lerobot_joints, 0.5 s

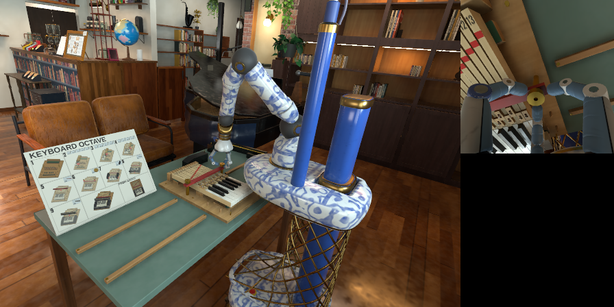R joints -51 39 -45 135 62 30 95, 376 59 78, 1 -1 -100, -76 -65 0, 35, tips 0 -26 132, 22 12 132, -22 13 132. Torso joints 575. Base. Camera -363 1015 650, 54 -75 -38, -79 -61 8
{"j1.pos": -51.0, "j2.pos": 39.1, "j3.pos": -44.9, "j4.pos": 134.8, "j5.pos": 61.6, "j6.pos": 29.7, "j7.pos": 94.9, "grip.pos": 25, "thumb_x.pos": 0.0, "thumb_y.pos": -25.8, "thumb_z.pos": 132.1, "index_x.pos": 22.3, "index_y.pos": 12.4, "index_z.pos": 132.3, "middle_x.pos": -22.2, "middle_y.pos": 13.1, "middle_z.pos": 132.3, "t1.pos": 574.5, "forward.pos": 0.0, "left.pos": 0.0, "turn_left.pos": 0.0}

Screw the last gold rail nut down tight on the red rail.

{"j1.pos": -39.4, "j2.pos": 33.9, "j3.pos": -31.8, "j4.pos": 134.3, "j5.pos": 48.1, "j6.pos": 22.9, "j7.pos": 40.9, "grip.pos": 25, "thumb_x.pos": 0.0, "thumb_y.pos": -25.5, "thumb_z.pos": 132.0, "index_x.pos": 23.3, "index_y.pos": 13.2, "index_z.pos": 132.6, "middle_x.pos": -22.0, "middle_y.pos": 12.4, "middle_z.pos": 132.3, "t1.pos": 574.2, "forward.pos": 0.0, "left.pos": 0.0, "turn_left.pos": 0.0}
